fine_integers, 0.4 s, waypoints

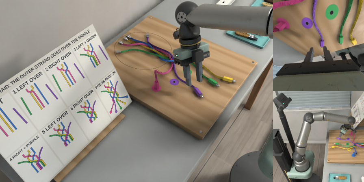R 438 228 59, -37 20 -90, -42 -91 -3, 34. Camera 184 870 751, 41 -52 -75, -79 -61 0
43763,22817,5867,-28836,6293,6334,3363

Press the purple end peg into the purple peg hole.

42582,21715,5605,-27641,6668,9148,3363
